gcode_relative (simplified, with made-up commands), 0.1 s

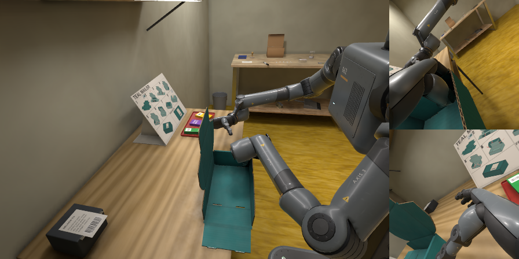R 544 -203 984, 4 98 -18, 100 -5 -2, 96, tips 17 -24 117, 30 117 117, 6 117 119, -19 117 115. L 403 -97 912, 1 -25 -97, -2 97 -25, 4, tips 17 -38 123, 25 -58 124, 6 -58 124, -14 -59 121. Base. Camera 417 685 1506, 22 -85 -49, -97 -22 -4

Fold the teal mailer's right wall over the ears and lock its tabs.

T1 G91 G1 X-7.3 Y-1.6 Z-0.8 A-2.9 B-1.9 C2.2 S96.0
T1 M100 (index) -0.6 -2.0 1.2
T1 M100 (middle) 0.0 -2.0 1.6
T2 G91 G1 X-0.1 Y-1.0 Z0.9 A0.0 B0.0 C0.0 S4.1
T2 M100 (thumb) -1.0 5.6 1.5
T2 M100 (index) 0.0 -3.0 1.0
T2 M100 (middle) 0.0 -2.0 0.5
T2 M100 (ring) 0.0 -1.5 0.5
